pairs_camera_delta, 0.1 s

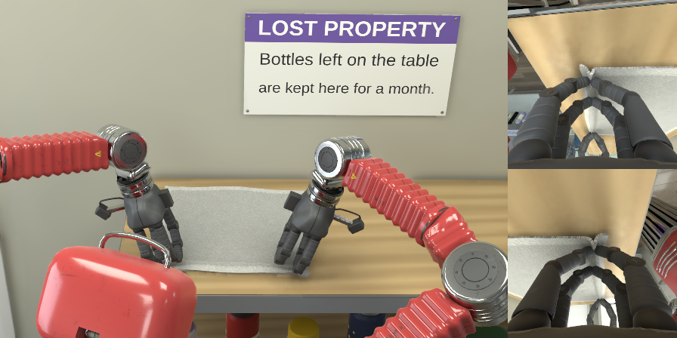R 64 165 1544, -36 78 51, -12 51 -85, 0, tips 18 -5 146, 18 11 146, -18 4 147, -18 -4 147. L -157 159 1547, 30 83 47, 7 -51 86, 0, tips 18 4 146, 18 -11 146, -18 -4 147, -18 5 147. Camera 956, 2 -86 -51

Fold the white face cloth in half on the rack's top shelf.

R: position x=+1 y=-9 z=+0 rotation rx=+0.8 ry=-0.5 rz=+0.8 thumb thumb_x=+1 thumb_y=+31 thumb_z=-23 index index_x=+0 index_y=-46 index_z=-33 middle middle_x=+0 middle_y=-44 middle_z=-37 ring ring_x=+0 ring_y=+44 ring_z=-37 | L: position x=+0 y=-9 z=+0 rotation rx=+0.9 ry=+0.9 rz=-0.4 thumb thumb_x=+0 thumb_y=-30 thumb_z=-22 index index_x=+0 index_y=+44 index_z=-33 middle middle_x=+0 middle_y=+44 middle_z=-37 ring ring_x=+0 ring_y=-44 ring_z=-37
